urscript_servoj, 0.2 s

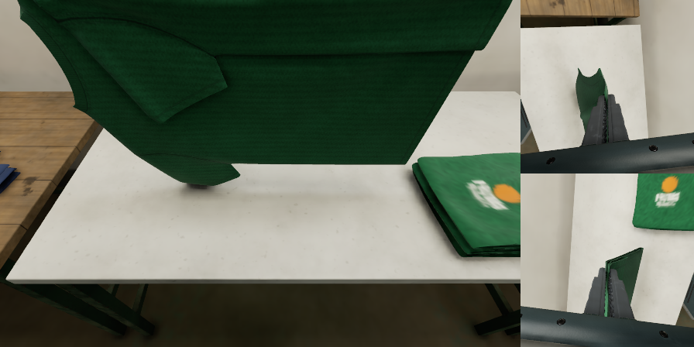R joints 130 55 -82 109 -77 105 -34, 542 -321 479, 47 0 -88, -88 0 -47, 7. L joints 130 53 -82 109 103 -104 -32, 543 303 479, 46 0 -89, 89 0 46, 4. Torso joints 636. Base. Head 0 48. Camera 133 0 559, 67 0 -75, 0 -100 0
servoj([2.2657, 0.9551, -1.4245, 1.8940, -1.3520, 1.8304, -0.5907]) # right
rq_move(241) # right
servoj([2.2653, 0.9219, -1.4271, 1.8970, 1.7973, -1.8211, -0.5577]) # left
rq_move(247) # left
set_torso([0.636])
set_base([0.000, 0.000, 0.0000])
set_head([0.0005, 0.8377])

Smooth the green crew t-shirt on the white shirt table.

servoj([2.3441, 0.9517, -1.4540, 1.8814, -1.3421, 1.8201, -0.6003]) # right
rq_move(243) # right
servoj([2.3268, 0.9159, -1.4317, 1.8837, 1.8017, -1.8240, -0.5642]) # left
rq_move(255) # left
set_base([0.000, 0.000, 0.0006])
